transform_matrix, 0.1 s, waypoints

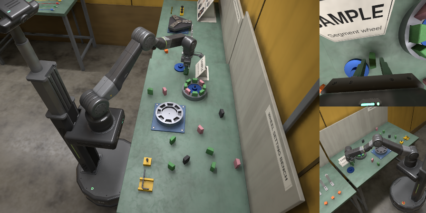R 543 514 904, 0 0 -100, -4 -100 0, 40. Base. Camera 508 -704 1949, -8 63 -77, 99 13 0
matrix: 0.999 -0.039 0.000 0.543 -0.039 -0.999 0.002 0.514 0.000 -0.002 -1.000 0.904; gripper: 0.040
base: 0.000 0.000 0.000

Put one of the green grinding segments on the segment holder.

matrix: 0.999 -0.048 -0.001 0.542 -0.048 -0.999 -0.004 0.515 -0.001 0.004 -1.000 0.900
